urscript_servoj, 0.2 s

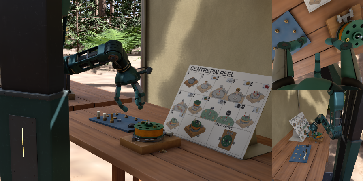R joints 81 -17 126 44 -94 97, 203 -230 120, 11 -21 -97, -99 -13 -8, 57, tips 0 -42 153, 29 17 153, -30 17 153. Torso joints 826. Base. Camera -1225 -934 477, 88 43 -18, 44 -90 1
servoj([1.4207, -0.2907, 2.2040, 0.7735, -1.6325, 1.6845])
rq_move(157)
set_thumb([0.000, -0.042, 0.153])
set_index([0.029, 0.017, 0.153])
set_middle([-0.030, 0.017, 0.153])
set_torso([0.826])
set_base([0.000, 0.000, 0.0000])

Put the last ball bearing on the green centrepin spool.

servoj([1.2312, -0.2967, 2.2135, 0.7812, -1.7145, 1.6251])
rq_move(182)
set_thumb([0.000, -0.030, 0.153])
set_index([0.024, 0.014, 0.153])
set_middle([-0.026, 0.014, 0.153])
set_base([0.000, 0.000, 0.0002])
